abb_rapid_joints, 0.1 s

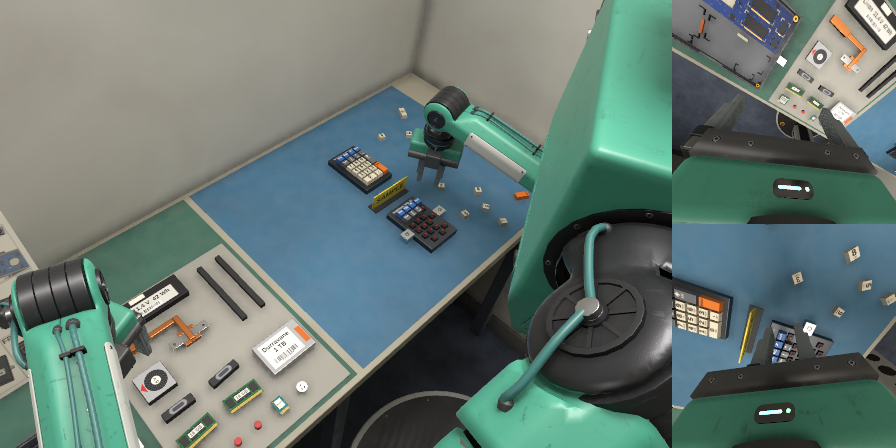R joints -19 10 21 118 11 -100 70, 315 -433 86, 1 -9 -100, -100 -9 0, 30. L joints 46 50 -52 103 64 -97 42, 560 311 256, 0 0 -100, 0 -100 0, 110. Torso joints 871. Base. Camera 214 486 943, 21 -62 -76, -92 -39 6
T_ROB_R: MoveAbsJ [-19.5,9.6,20.9,118.1,11.0,-100.4,70.2], vmax, fine, tool0;
T_ROB_R: g_MoveTo 30.0;
T_ROB_L: MoveAbsJ [45.6,49.5,-51.9,102.8,63.9,-97.0,42.2], vmax, fine, tool0;
T_ROB_L: g_MoveTo 110.0;
Set_torso [870.9];
Set_base [0.0,0.0,0.0];

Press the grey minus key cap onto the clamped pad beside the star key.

T_ROB_R: MoveAbsJ [-22.4,21.3,21.4,113.8,23.5,-94.4,49.2], vmax, fine, tool0;
Set_base [0.2,-0.1,0.0];
